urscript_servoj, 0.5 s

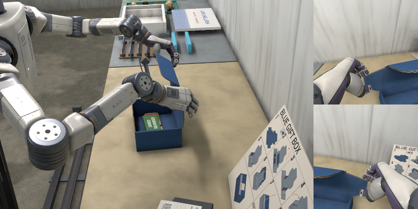R joints 56 55 -61 108 44 -47 77, 627 -176 196, 22 52 -82, 97 -18 15, 30, tips 15 24 124, 21 68 125, 4 69 125, -12 69 121, -27 72 109. L joints 52 52 -54 106 48 -50 68, 629 175 196, 19 -51 -84, -98 -13 -14, 30, tips 15 -23 124, 21 -69 125, 4 -68 125, -13 -68 121, -27 -71 109. Torso joints 711. Base. Camera 444 -1336 843, 7 88 -48, 99 -11 -4
servoj([0.9860, 0.9586, -1.0635, 1.8856, 0.7653, -0.8209, 1.3451]) # right
rq_move(176) # right
set_thumb([0.015, 0.024, 0.124]) # right
set_index([0.021, 0.068, 0.125]) # right
set_middle([0.004, 0.069, 0.125]) # right
set_ring([-0.012, 0.069, 0.121]) # right
set_little([-0.027, 0.072, 0.109]) # right
servoj([0.9140, 0.9119, -0.9363, 1.8558, 0.8329, -0.8783, 1.1782]) # left
rq_move(175) # left
set_thumb([0.015, -0.023, 0.124]) # left
set_index([0.021, -0.069, 0.125]) # left
set_middle([0.004, -0.068, 0.125]) # left
set_ring([-0.013, -0.068, 0.121]) # left
set_little([-0.027, -0.071, 0.109]) # left
set_torso([0.711])
set_base([0.000, 0.000, 0.0000])

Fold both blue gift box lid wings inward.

servoj([0.9717, 0.9401, -1.0666, 1.8751, 0.7365, -0.8153, 1.3571]) # right
rq_move(217) # right
set_thumb([0.015, 0.031, 0.124]) # right
set_index([0.021, 0.059, 0.126]) # right
set_middle([0.004, 0.059, 0.125]) # right
set_ring([-0.012, 0.060, 0.121]) # right
set_little([-0.027, 0.062, 0.109]) # right
servoj([0.9011, 0.8931, -0.9417, 1.8447, 0.8051, -0.8699, 1.1867]) # left
rq_move(220) # left
set_thumb([0.015, -0.032, 0.124]) # left
set_index([0.021, -0.059, 0.125]) # left
set_middle([0.004, -0.058, 0.126]) # left
set_ring([-0.013, -0.059, 0.122]) # left
set_little([-0.027, -0.062, 0.109]) # left
set_base([0.000, 0.000, 0.0002])
